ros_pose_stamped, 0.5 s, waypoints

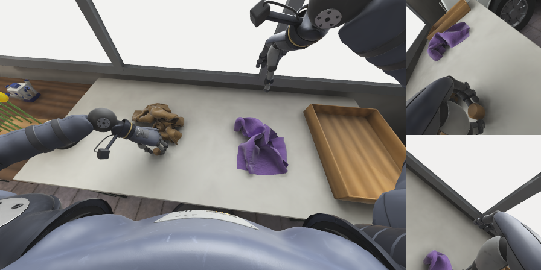R 502 -159 281, 0 0 -100, 100 0 0, 96, tips 15 -12 123, 21 106 124, 4 106 125, -13 107 122, -28 104 102. L 350 213 18, 0 -1 -100, -10 99 -1, 31, tips 15 -24 124, 23 -70 125, 6 -69 125, -10 -40 66, -21 -39 59. Base. Head 3 58. Camera 119 4 534, 53 3 -85, 6 -100 0
right_pose: {position: {x: 0.5025, y: -0.1588, z: 0.2815}, orientation: {x: -0.707, y: -0.707, z: 0.000, w: 0.000}}
right_gripper: {position: 0.0960}
right_thumb: {thumb_x: 0.0149, thumb_y: -0.0120, thumb_z: 0.1231}
right_index: {index_x: 0.0211, index_y: 0.1056, index_z: 0.1242}
right_middle: {middle_x: 0.0039, middle_y: 0.1063, middle_z: 0.1253}
right_ring: {ring_x: -0.0126, ring_y: 0.1067, ring_z: 0.1216}
right_little: {little_x: -0.0281, little_y: 0.1043, little_z: 0.1022}
left_pose: {position: {x: 0.3496, y: 0.2127, z: 0.0183}, orientation: {x: 0.052, y: -0.999, z: 0.003, w: 0.003}}
left_gripper: {position: 0.0307}
left_thumb: {thumb_x: 0.0155, thumb_y: -0.0236, thumb_z: 0.1241}
left_index: {index_x: 0.0233, index_y: -0.0698, index_z: 0.1252}
left_middle: {middle_x: 0.0061, middle_y: -0.0689, middle_z: 0.1255}
left_ring: {ring_x: -0.0104, ring_y: -0.0399, ring_z: 0.0661}
left_little: {little_x: -0.0212, little_y: -0.0387, little_z: 0.0593}
base: {forward: 0.0000, left: 0.0000, turn_left: 0.000}
head: {pan: 0.058, tilt: 1.013}

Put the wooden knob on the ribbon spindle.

right_pose: {position: {x: 0.5023, y: -0.1588, z: 0.2816}, orientation: {x: -0.707, y: -0.707, z: 0.000, w: 0.000}}
left_gripper: {position: 0.0215}
left_thumb: {thumb_x: 0.0155, thumb_y: -0.0248, thumb_z: 0.1242}
left_index: {index_x: 0.0233, index_y: -0.0622, index_z: 0.1252}
left_middle: {middle_x: 0.0061, middle_y: -0.0639, middle_z: 0.1247}
left_ring: {ring_x: -0.0105, ring_y: -0.0400, ring_z: 0.0660}
left_little: {little_x: -0.0207, little_y: -0.0386, little_z: 0.0597}
